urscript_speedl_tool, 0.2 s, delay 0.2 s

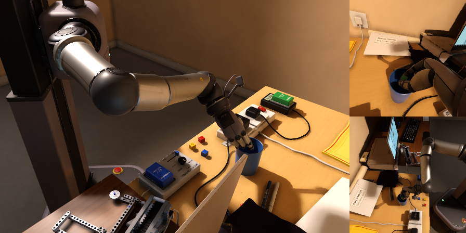R 197 514 620, 58 81 6, 10 0 -100, 4, tips 14 27 104, 13 50 106, 6 38 53, -9 36 47. Camera 1279, 0 56 83, 100 1 0

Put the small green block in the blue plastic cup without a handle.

speedl(in_tool([0.000, 0.000, 0.000, 0.00, 0.00, 0.00]), a=5)
rq_move(255)
set_thumb([0.000, 0.000, 0.000])
set_index([0.000, 0.000, 0.000])
set_middle([0.000, 0.000, 0.000])
set_ring([0.000, 0.000, 0.000])
